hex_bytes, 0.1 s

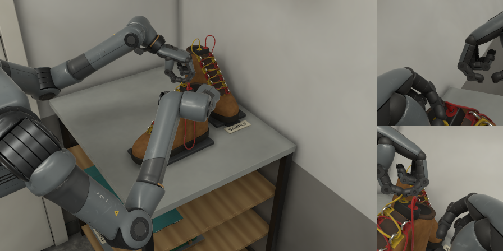R 35 743 1142, -15 85 50, 52 -37 77, 4, tips 17 32 107, 25 61 109, 6 44 75, -13 40 67. L -11 715 1240, 21 97 -15, -97 22 3, 0, tips 16 -38 107, 24 -49 108, 6 -44 70, -13 -41 63. Base. Camera 951, 0 58 81, 100 0 0

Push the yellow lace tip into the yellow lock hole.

800800800800800800F5F8008008008008008008008008008008008007FA7F2802800800800FF880080080080080D7F4800800800800800800800800800
